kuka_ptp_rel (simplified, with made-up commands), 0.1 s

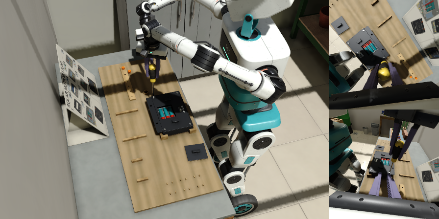R joints 76 68 -74 102 -49 71 -67, 427 -178 1048, -6 76 -64, 100 8 0, 20. L joints 123 -7 -115 68 -48 79 129, 458 -73 1076, 0 0 -100, 91 -41 0, 33. Torso joints 394. Base. Camera 665 1165 2312, -13 -63 -76, -98 20 0

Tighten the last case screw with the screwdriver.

L: GRIP(0.4)
